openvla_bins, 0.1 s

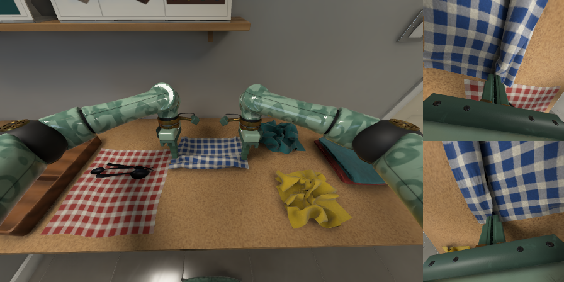R 123 55 531, -1 85 53, 1 -53 85, 2. L -138 50 534, 0 85 53, 0 53 -85, 2. Base. Head 0 46. Camera 1266, 0 -70 -72

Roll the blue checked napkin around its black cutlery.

128 128 128 128 128 128 8 128 128 129 128 128 128 8 128 128 128 128 128
